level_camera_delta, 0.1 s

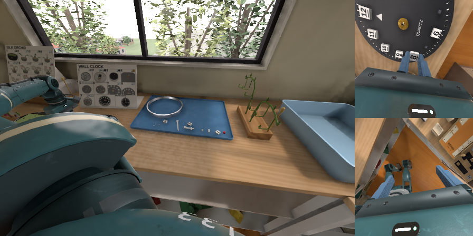R 447 86 -81, 0 100 0, 71 0 -71, 110. L -531 403 472, 1 100 0, -17 0 -99, 21. Base. Head 45 38. Camera 490, 0 62 79, 100 0 0

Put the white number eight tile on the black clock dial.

R500500500 L484524500500503501489 B500500500
